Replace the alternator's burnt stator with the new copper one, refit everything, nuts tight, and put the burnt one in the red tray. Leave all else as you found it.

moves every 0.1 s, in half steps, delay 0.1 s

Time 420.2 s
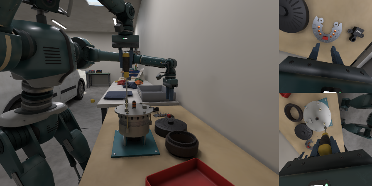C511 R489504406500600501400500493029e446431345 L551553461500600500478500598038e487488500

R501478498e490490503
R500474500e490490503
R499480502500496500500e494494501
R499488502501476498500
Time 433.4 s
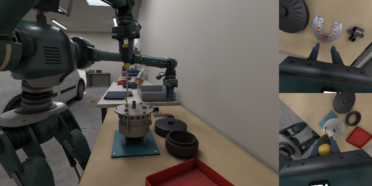C511 R490492406502600501597498476029e455447338 L551553461500600500478500598038e487488500

R539488469499394492500e505518484
R545498464496396492500
R546500462494394491500
R546500462494396491500
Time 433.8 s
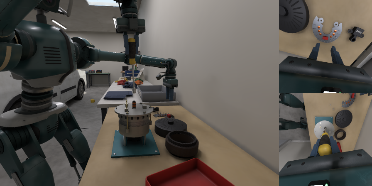C511 R499489399506600502586493550029e457452334 L551553461500600500478500598038e487488500

R546502462496394489500
R538510466493394490500
R531518473491396488500
R519532484491398488500e502522481
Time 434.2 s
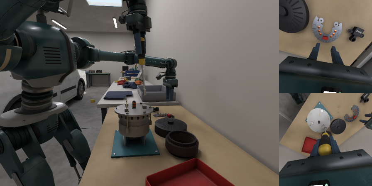C511 R508492391511599505516494599029e458457330 L551553461500600500478500598038e487488500

R509542494491406488500
R503538500492426491500
R500526500494452495500
R500512500497476498500
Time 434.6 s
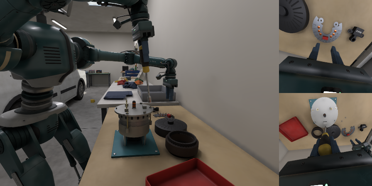C511 R510499390514599506465499594029e458462327 L551553461500600500478500598038e487488500

R500504500498492499500
hold
hold
R499504502
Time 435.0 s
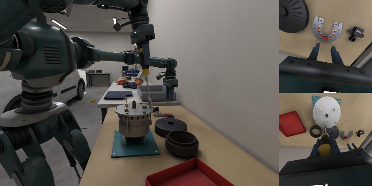C511 R510500390514599506458501591029e458462327 L551553461500600500478500598038e487488500

R502508501
R502510501
R500510500
R498510499
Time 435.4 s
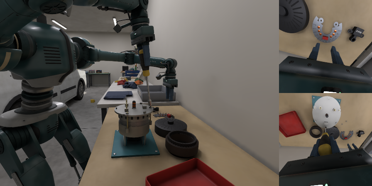C511 R510502390514599506458501591029e459463327 L551553461500600500478500598038e487488500

R498506499
R498502499
R497502498
hold
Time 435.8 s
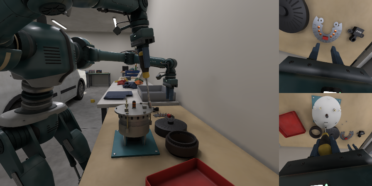C511 R510503390515599506458501591029e458464326 L551553461500600500478500598038e487488500

R497502498
hold
hold
hold
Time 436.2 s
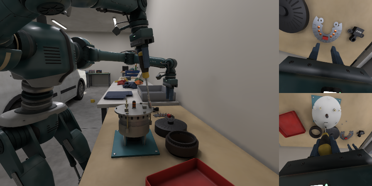C511 R509503390516599507458501591029e458464325 L551553461500600500478500598038e487488500

R503502502500506503500
R509500504499510504500
R518500509497508508500
R524498511496508512500
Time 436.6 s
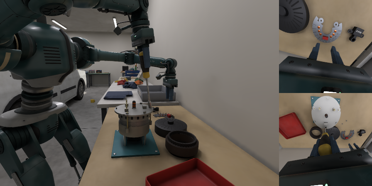C511 R512503391511599504463500593029e459464329 L551553461500600500478500598038e487488500

R523500510498534513500
R517500508499564512500
R510502503502578507500
R504502501503580502500
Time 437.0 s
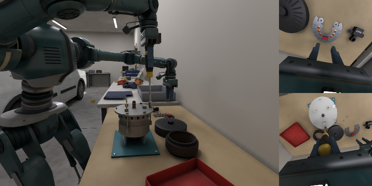C511 R514502392504600501508498600029e462463337 L551553461500600500478500598038e487488500

R503504500502580501500
R503504500502582501500
R504504501500582503500
R507506500500576507500
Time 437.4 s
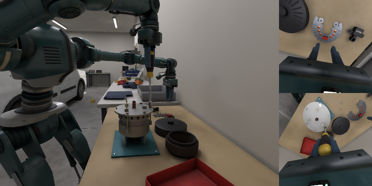C511 R515502393502600500563498577029e462462338 L551553461500600500478500598038e487488500

R506506502499548504500
R502506501499516502500
hold
hold
